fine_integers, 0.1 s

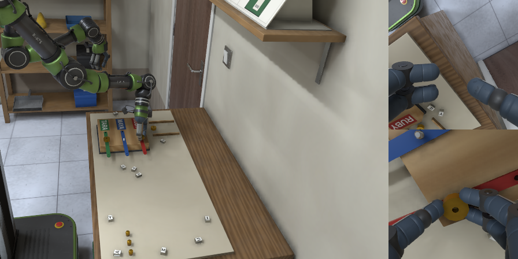R 553 -72 75, 1 1 -100, 33 94 1, 16, tips 0 -17 144, 12 15 145, -12 19 146. L 413 364 217, 3 -1 -100, 61 79 1, 26, tips 0 22 129, 12 -21 131, -12 -21 131. Base. Camera 322 -1465 957, 28 82 -51, 96 -27 10
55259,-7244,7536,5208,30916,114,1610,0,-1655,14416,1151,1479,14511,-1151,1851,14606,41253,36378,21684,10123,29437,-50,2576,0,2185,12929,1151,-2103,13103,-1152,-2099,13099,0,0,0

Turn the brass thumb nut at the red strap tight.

55357,-7049,7655,14162,28015,43,148,0,827,13223,1152,-181,13820,-1151,-329,13712,41277,36408,21662,10124,29440,-50,2639,0,2262,12946,1152,-2113,13094,-1151,-2109,13091,5,-3,3
